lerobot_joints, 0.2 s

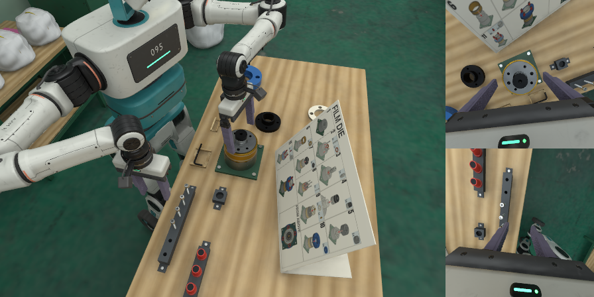R joints 104 71 -98 130 -83 91 -52, 339 -279 127, 0 0 -100, -93 -36 0, 60. L joints 96 20 -89 104 -91 91 -89, 428 33 136, 13 1 -99, 10 -99 0, 128. Torso joints 386. Base. Camera 734 -472 824, -37 49 -79, 82 58 -3
{"right_j1.pos": 104.2, "right_j2.pos": 70.5, "right_j3.pos": -98.1, "right_j4.pos": 130.0, "right_j5.pos": -82.8, "right_j6.pos": 91.0, "right_j7.pos": -51.7, "right_grip.pos": 47, "left_j1.pos": 96.2, "left_j2.pos": 19.6, "left_j3.pos": -89.2, "left_j4.pos": 104.4, "left_j5.pos": -91.4, "left_j6.pos": 91.4, "left_j7.pos": -89.4, "left_grip.pos": 100, "t1.pos": 386.5, "forward.pos": 0.0, "left.pos": 0.0, "turn_left.pos": 0.0}

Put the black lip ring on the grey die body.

{"right_j1.pos": 104.2, "right_j2.pos": 70.5, "right_j3.pos": -98.1, "right_j4.pos": 130.0, "right_j5.pos": -82.8, "right_j6.pos": 91.0, "right_j7.pos": -51.7, "right_grip.pos": 47, "left_j1.pos": 99.1, "left_j2.pos": 19.6, "left_j3.pos": -86.5, "left_j4.pos": 103.4, "left_j5.pos": -87.8, "left_j6.pos": 94.4, "left_j7.pos": -90.4, "left_grip.pos": 100, "t1.pos": 386.5, "forward.pos": 0.0, "left.pos": 0.1, "turn_left.pos": 0.0}
